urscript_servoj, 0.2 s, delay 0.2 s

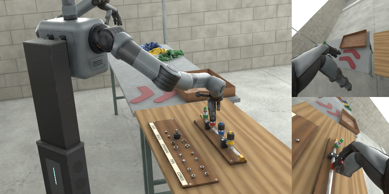R joints -1 61 -16 89 81 -43 -35, 502 -455 101, -1 -2 -100, 86 51 -1, 22, tips 17 27 123, 25 65 124, 6 66 124, -13 40 63. L joints 48 66 -19 123 63 -98 51, 560 230 530, 0 0 -100, -100 0 0, 96, tips 17 13 122, 29 -106 123, 6 -107 125, -18 -107 121. Torso joints 875. Base. Camera -1036 -1279 841, 73 59 -34, 61 -79 -7
servoj([-0.0154, 1.0718, -0.2737, 1.5526, 1.4108, -0.7489, -0.6193]) # right
rq_move(196) # right
set_thumb([0.017, 0.027, 0.123]) # right
set_index([0.025, 0.065, 0.124]) # right
set_middle([0.006, 0.066, 0.124]) # right
set_ring([-0.013, 0.040, 0.063]) # right
servoj([0.8399, 1.1585, -0.3395, 2.1514, 1.1022, -1.7031, 0.8950]) # left
rq_move(0) # left
set_thumb([0.017, 0.013, 0.122]) # left
set_index([0.029, -0.106, 0.123]) # left
set_middle([0.006, -0.107, 0.125]) # left
set_ring([-0.018, -0.107, 0.121]) # left
set_torso([0.875])
set_base([0.000, 0.000, 0.0000])

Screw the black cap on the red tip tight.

servoj([-0.1583, 0.7924, -0.1572, 1.7017, 0.4730, -0.8039, 0.4471]) # right
rq_move(238) # right
set_thumb([0.020, 0.060, 0.110]) # right
set_index([0.024, 0.049, 0.118]) # right
set_middle([0.006, 0.049, 0.117]) # right
set_ring([-0.013, 0.040, 0.059]) # right
servoj([0.8368, 1.1601, -0.3368, 2.1512, 1.1029, -1.7013, 0.8931]) # left
set_base([0.000, 0.000, 0.0003])
